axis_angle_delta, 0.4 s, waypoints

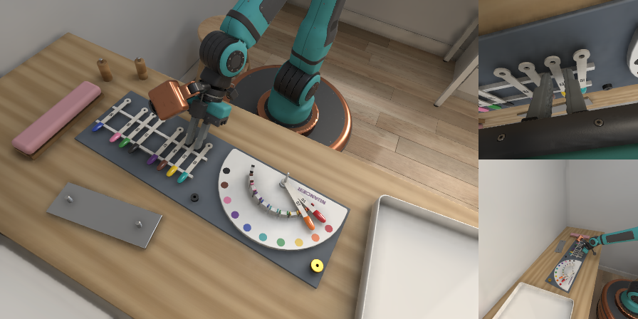R 530 -254 32, 53 -19 -83, 34 94 0, 16. Camera 959 -97 653, -55 -5 -84, -20 98 7

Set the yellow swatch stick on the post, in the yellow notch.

position: 0.1 0.0 -0.5
